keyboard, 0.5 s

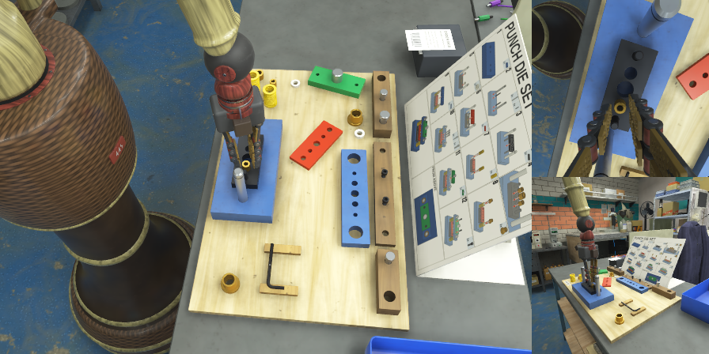R -88 806 577, 0 100 0, 97 0 25, 24. Base. Camera 1774, -5 84 54, 100 5 0

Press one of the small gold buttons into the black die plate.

> x12
